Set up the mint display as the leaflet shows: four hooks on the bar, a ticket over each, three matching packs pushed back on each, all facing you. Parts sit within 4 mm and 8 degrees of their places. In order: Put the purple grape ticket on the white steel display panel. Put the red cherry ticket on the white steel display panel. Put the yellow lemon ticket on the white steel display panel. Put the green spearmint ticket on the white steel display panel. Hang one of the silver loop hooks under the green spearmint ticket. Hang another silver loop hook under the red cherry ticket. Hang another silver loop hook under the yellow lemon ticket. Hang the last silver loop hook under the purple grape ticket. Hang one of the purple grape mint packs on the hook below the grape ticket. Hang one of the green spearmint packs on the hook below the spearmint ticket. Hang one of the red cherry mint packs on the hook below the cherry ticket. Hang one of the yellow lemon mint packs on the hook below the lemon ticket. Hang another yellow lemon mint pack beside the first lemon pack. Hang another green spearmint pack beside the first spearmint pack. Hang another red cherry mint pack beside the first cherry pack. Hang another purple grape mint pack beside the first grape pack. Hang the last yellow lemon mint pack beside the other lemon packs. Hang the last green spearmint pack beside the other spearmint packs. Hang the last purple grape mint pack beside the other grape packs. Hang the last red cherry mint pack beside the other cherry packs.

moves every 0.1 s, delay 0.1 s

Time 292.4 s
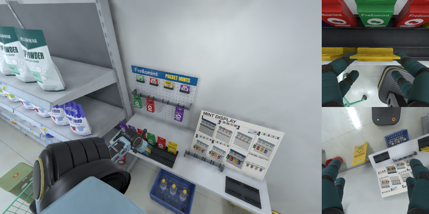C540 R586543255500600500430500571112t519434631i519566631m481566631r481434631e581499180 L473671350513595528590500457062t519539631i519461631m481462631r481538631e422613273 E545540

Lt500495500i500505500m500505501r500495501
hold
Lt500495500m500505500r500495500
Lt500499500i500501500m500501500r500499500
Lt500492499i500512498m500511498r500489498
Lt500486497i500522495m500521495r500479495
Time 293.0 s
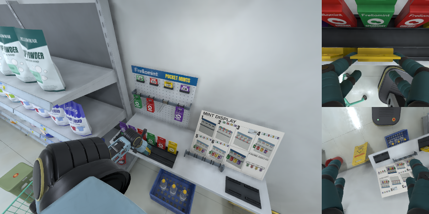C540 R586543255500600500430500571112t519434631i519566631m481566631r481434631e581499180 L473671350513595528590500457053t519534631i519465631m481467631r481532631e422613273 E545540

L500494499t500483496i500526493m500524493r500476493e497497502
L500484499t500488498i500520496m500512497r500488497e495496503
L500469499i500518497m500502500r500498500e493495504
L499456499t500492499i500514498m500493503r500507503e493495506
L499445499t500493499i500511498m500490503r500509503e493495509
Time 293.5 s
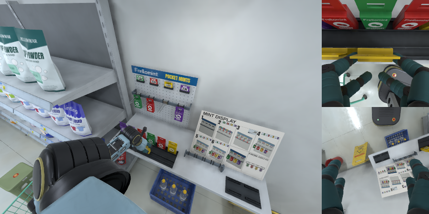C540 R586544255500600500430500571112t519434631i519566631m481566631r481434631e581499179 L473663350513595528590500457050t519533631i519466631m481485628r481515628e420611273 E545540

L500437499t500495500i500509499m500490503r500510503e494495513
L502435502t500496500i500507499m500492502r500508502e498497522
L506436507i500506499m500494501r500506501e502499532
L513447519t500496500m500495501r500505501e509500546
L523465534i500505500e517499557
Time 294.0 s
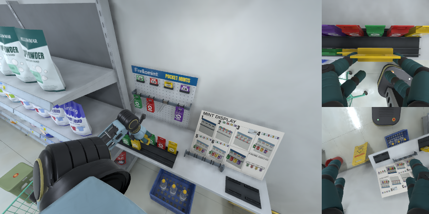C540 R586543255500600500430500571112t519434631i519566631m481566631r481434631e581499180 L475637353513595528590500457052t519533631i519465631m481473631r481526631e419610283 E545540

L531482547t500497500i500505500e524497563
L536492553m500498500r500502500
L535496552i500505500
L531497545
L522497532m500499500r500501500
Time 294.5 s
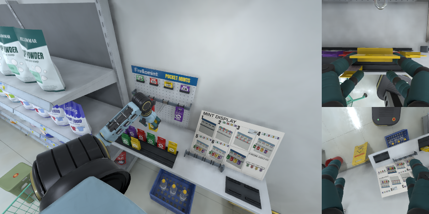C540 R586544255500600500430500571112t519434631i519566631m481566631r481434631e580499179 L488633373512596527590500457052t519533631i519465632m481471631r481529631e431608307 E545540

L513497518
Li500506499m500501500r500499500
hold
Lt500496499i500507499
hold
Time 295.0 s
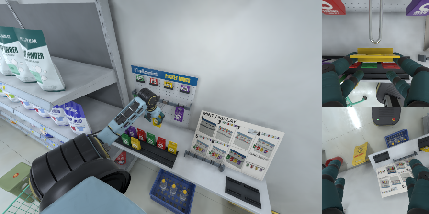C540 R586543255500600500430500571112t519434631i519566631m481566631r481434631e581499179 L491633378513595528590500457052t519534631i519465631m481471631r481528631e434607311 E545540

Li500506500
Lt500497500
L501499501i500505500r500501500
L503499507i500505499m500499500
L506500514
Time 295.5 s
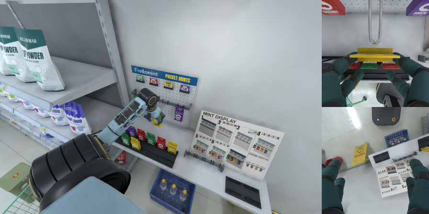C540 R586543255500600500430500571112t519434631i519566631m481566631r481434631e581499179 L492633379513595528590500457052t519534631i519465632m481471631r481528631e435607312 E545540

L509501521
L513501527i500506500m500501500r500499500
L516500534t500496500
L519498539
L520497542t500496499i500506499
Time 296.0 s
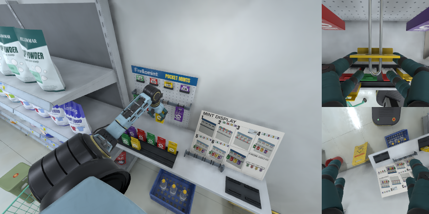C540 R586543255500600500430500571112t519434631i519566631m481566631r481434631e580499179 L498634391513595527590500457052t519533632i519465632m481471631r481528631e443604320 E545540

L518496537
L513497526t500497499i500505499m500499500r500501500
L507498514
L503501505
L500502501t500497500
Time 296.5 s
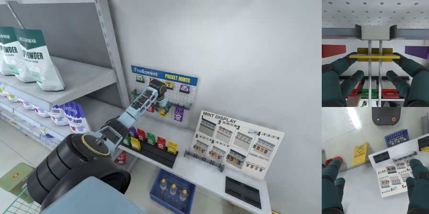C540 R586543255500600500430500571112t519434631i519566631m481566631r481434631e580499179 L502634402513595527590500457052t519533631i519465631m481471631r481529631e452600326 E545540

Li500506499m500501500r500499500
Lt500496500i500507499
Lm500502500r500498500
hold
Lm500500499r500499500
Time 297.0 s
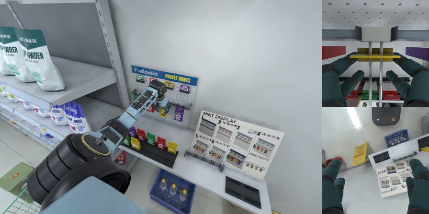C540 R586543255500600500430500571112t519434631i519566631m481566631r481434631e580499179 L503634402513595528590500457052t519534631i519465631m481472631r481527631e452600326 E545540

Lt500497500i500505500m500499500r500501500
hold
Lr500502500
L500498498i500505499m500499500
Lm500499500
hold
Lr500499500
Lt500496500i500506500m500501500
Lm500502500r500498500
Li500505500m500501500r500499500
Lt500499500i500502500r500501500
Lt500502500i500499500m500498500r500502500
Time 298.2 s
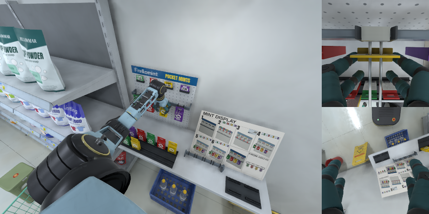C540 R586543255500600500430500571112t519434631i519566631m481566631r481434631e580499179 L503634402513595528590500457052t519533632i519465632m481472631r481528631e452600326 E545540

Lt500504500i500497500m500495500r500504500
Lt500506500i500495500m500493500r500506500
Li500494499m500491500r500510500
Lt500502499i500498499r500508500
hold
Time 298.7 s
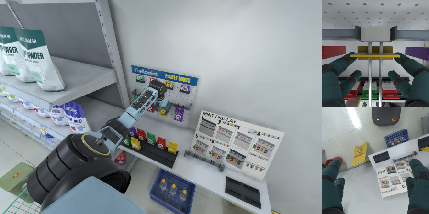C540 R586543255500600500430500571112t519434631i519566631m481566631r481434631e580499179 L503634402513595528590500457063t519539632i519460631m481465631r481535631e452600326 E545540

Li500502500
hold
L499499497
L496498489
L491497479e482505491
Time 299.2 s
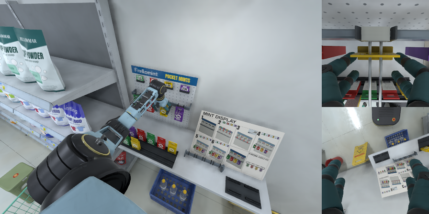C540 R586543255500600500430500571112t519434631i519566631m481566631r481434631e580499179 L503634401513595528590500457062t519539631i519461631m481462631r481538631e451601325 E545540

L484497465
L479498454
L474500446
L471502443
L465508447
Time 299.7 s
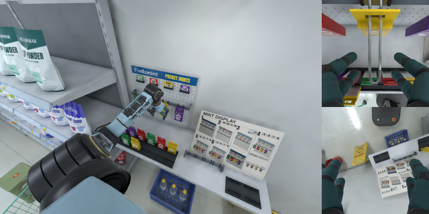C540 R586544255500600500430500571112t519434631i519566631m481566631r481434631e581499179 L495634386514595529590500457062t519539631i519461631m481462631r481538631e436606314 E545540

L460515452
L455522460
L451527465
L449529468
L448530469
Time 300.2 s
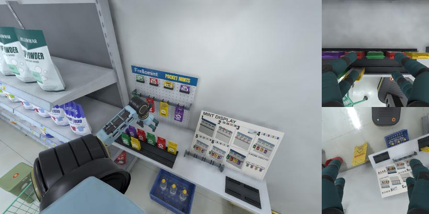C540 R586544255500600500430500571112t519434631i519566631m481566631r481434631e581499179 L478641368514595528590500457061t519539631i519461631m481462631r481538631e422610293 E545540

L448530470e476494446
L449530471e479491448
L455526474
L462521478
L476513486
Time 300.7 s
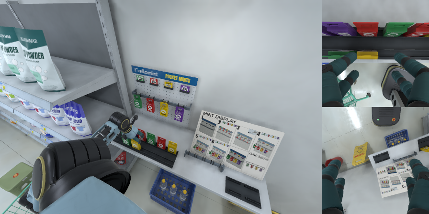C540 R586543255500600500430500571112t519434631i519566631m481566631r481434631e581499180 L458653357514595528590499457061t519539631i519461631m481462631r481538631e414607273 E545540

L487506492
hold
hold
hold
hold
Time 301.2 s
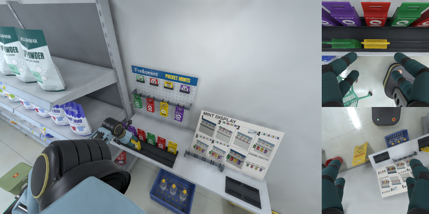C540 R586543255500600500430500571112t519434631i519566631m481566631r481434631e581499180 L453656354513595528590500457061t519539631i519461631m481462631r481538631e413606269 E545540

hold
L500500499
L501500500
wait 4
L501509502
L502518504
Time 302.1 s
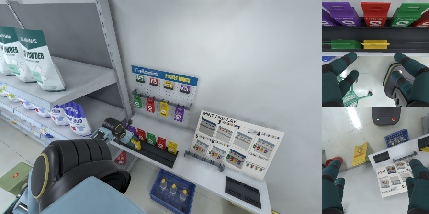C540 R586543255500600500430500571112t519434631i519566631m481566631r481434631e581499180 L453656354513595528590500457061t519539631i519461631m481462631r481538631e414606270 E545540

L504526507
L504529508
L504530508
L503528507
L502519504
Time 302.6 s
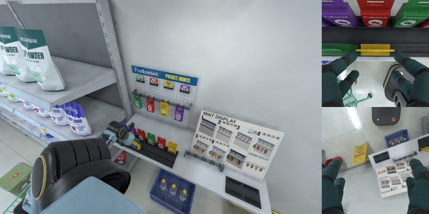C540 R586543255500600500430500571112t519434631i519566631m481566631r481434631e581499179 L455667358513595528590500457061t519539631i519461631m481462631r481538631e417609273 E545540

hold
hold
hold
L500499499
hold
Lt500495500i500505500m500505500r500495500
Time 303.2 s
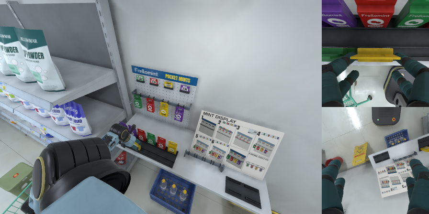C540 R586543255500600500430500571112t519434631i519566631m481566631r481434631e581499180 L455671359513595528590500457061t519539631i519461631m481462631r481538631e418610274 E545540

hold
Lt500495500i500505500m500505500r500495500
Lt500498500m500503500r500497500
Lt500491499i500514498m500513498r500487498
Lt500484497i500525495m500523495r500477495
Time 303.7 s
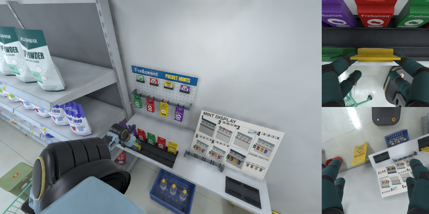C540 R586543255500600500430500571112t519434631i519566631m481566631r481434631e581499180 L455671359513595528590500457053t519534631i519466631m481468631r481532631e418610274 E545540

L500494499t500483497i500526494m500523494r500477494
L500485499i500523495m500514497r500486497e494495501
L500471499t500488499i500517497m500499501r500501501
L499458499t500491499i500513498m500491503r500509503
L500447499t500494499i500510498m500488503r500512503
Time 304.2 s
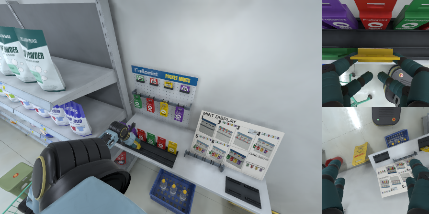C540 R586544255500600500430500571112t519434631i519566631m481566631r481434631e581499179 L455663359513595528590500457050t519533631i519466631m481485628r481515628e416608274 E545540

L500440499t500495499i500509498m500490502r500510502
L502437500t500496500i500507499m500492502r500508502
L504436501t500496500i500506499m500494501r500506501e492492520
L515446507t500497500m500495501r500505501e496493532
L531463516i500505500
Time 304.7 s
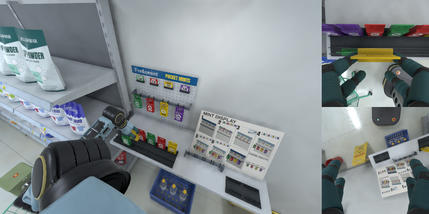C540 R586543255500600500430500571112t519434631i519566631m481566631r481434631e581499180 L457638360513595528590500457052t519534631i519466631m481473630r481527630e413605280 E545540

L546480524m500497501r500503501
L554490528i500504500m500498500r500502500
L557495529
L557496529i500505500
L553497527i500507500m500501500r500499500
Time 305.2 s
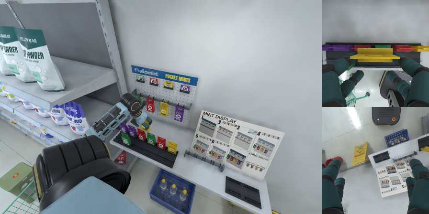C540 R586543255500600500430500571112t519434631i519566631m481566631r481434631e581499179 L478633371512595527590500457053t519534631i519465631m481471631r481529631e421604303 E545540

L546497523t500495500i500509499m500503500r500497500
L534497517t500495499e522495527
L520498509
Li500507499m500500499r500500499
Lt500496500i500506499m500499500r500501500
